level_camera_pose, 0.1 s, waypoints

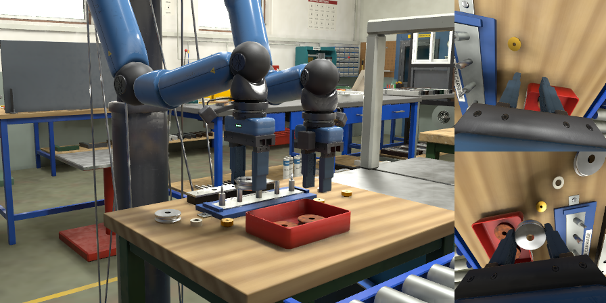R 41 217 923, 0 100 0, -60 0 80, 52. L 190 246 1020, 0 100 -1, 60 -1 -80, 36. Base. Camera 1191, 0 17 99, 100 0 0
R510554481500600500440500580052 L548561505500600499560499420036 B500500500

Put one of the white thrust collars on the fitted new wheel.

R518554503500600500439500579042 L555564530500600500561500421036
